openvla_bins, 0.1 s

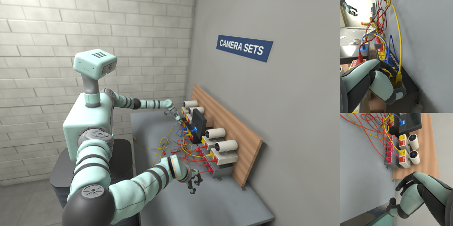R 114 314 655, 36 92 19, 57 -37 73, 11, tips 14 22 91, 15 56 92, 5 36 62. L 108 87 1383, 60 60 53, -26 -48 84, 2, tips 18 -28 90, 17 -49 91, 5 -37 56. Base. Camera 779, 5 -87 -48

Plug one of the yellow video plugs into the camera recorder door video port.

128 128 128 128 128 128 35 128 128 128 128 128 128 128 128 128 125 127 126 128 128 128 41 127 129 128 128 127 128 128 128 129 128 128 128
